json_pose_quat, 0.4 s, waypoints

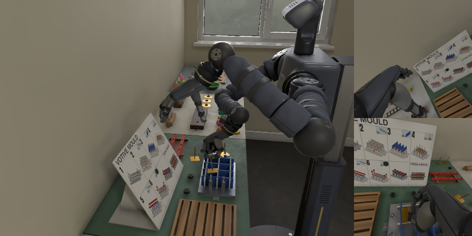R 378 142 125, 4 44 -90, 88 -44 -18, 0, tips 18 38 106, 19 52 108, 7 45 64, -10 42 57, -22 41 52. L 449 400 426, 0 0 -100, -100 0 0, 96, tips 15 12 123, 21 -106 124, 4 -106 125, -13 -107 122, -28 -104 102. Base. Camera 319 1250 813, 16 -90 -41, -98 -17 -1
{"right": {"position": [0.378, 0.142, 0.125], "rotation": [0.183, -0.839, -0.496, -0.132], "gripper": 0.000, "thumb": [0.018, 0.038, 0.106], "index": [0.019, 0.052, 0.108], "middle": [0.007, 0.045, 0.064], "ring": [-0.010, 0.042, 0.057], "little": [-0.022, 0.041, 0.052]}, "left": {"position": [0.449, 0.400, 0.426], "rotation": [0.000, 0.707, -0.707, 0.000], "gripper": 0.096, "thumb": [0.015, 0.012, 0.123], "index": [0.021, -0.106, 0.124], "middle": [0.004, -0.106, 0.125], "ring": [-0.013, -0.107, 0.122], "little": [-0.028, -0.104, 0.102]}, "base": [0.000, 0.000, 0.000]}

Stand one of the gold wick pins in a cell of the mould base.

{"right": {"position": [0.380, 0.140, 0.121], "rotation": [0.180, -0.854, -0.469, -0.132], "thumb": [0.018, 0.041, 0.105], "index": [0.020, 0.049, 0.106], "middle": [0.007, 0.044, 0.065], "little": [-0.021, 0.040, 0.053]}, "left": {"position": [0.449, 0.400, 0.427]}}
